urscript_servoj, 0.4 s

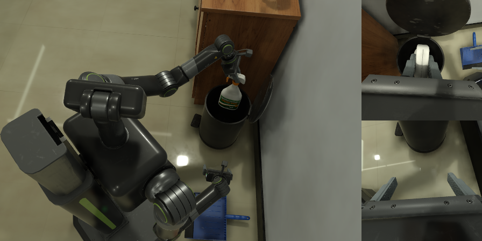R joints -9 2 94 35 -59 127, 430 -165 260, 47 45 -76, 65 -76 -4, 110. L joints 57 0 64 -154 97 -37, 702 42 573, 26 -40 -88, -85 -53 -1, 24. Torso joints 311. Camera -46 -358 1649, 33 33 -89, 76 -65 4
servoj([-0.1570, 0.0336, 1.6449, 0.6041, -1.0332, 2.2234]) # right
rq_move(0) # right
servoj([0.9970, 0.0046, 1.1244, -2.6922, 1.6867, -0.6472]) # left
rq_move(200) # left
set_torso([0.311])

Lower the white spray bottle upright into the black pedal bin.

servoj([-0.1574, 0.0339, 1.6447, 0.6058, -1.0322, 2.2221]) # right
servoj([0.9591, -0.0340, 0.8947, -2.7031, 1.4703, -0.8067]) # left
rq_move(255) # left
